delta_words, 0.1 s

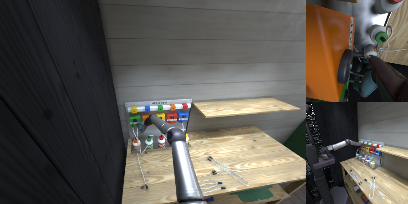R -157 686 769, -90 23 36, 19 97 -16, 1, tips 16 35 106, 18 57 108, 7 45 63, -10 43 56, -22 42 51. Base. Camera 925, 0 47 88, 100 0 0

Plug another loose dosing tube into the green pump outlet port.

R right 8 up 3 away 7 tipaway 1 ccw 1 close 1t505521487i505479485m500500500r500500500l500500500 B500500500
